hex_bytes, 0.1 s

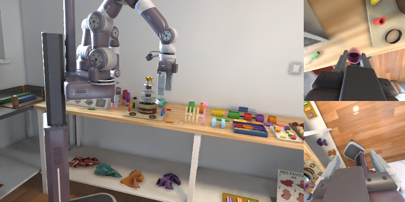R 68 201 967, 0 100 0, -35 0 -94, 94. L -250 456 1620, -1 100 0, 73 1 -69, 41. Base. Camera 1337, 1 25 97, 100 -6 0

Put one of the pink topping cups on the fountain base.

8008008008008008000008A59118007FF8068A69A3800800800
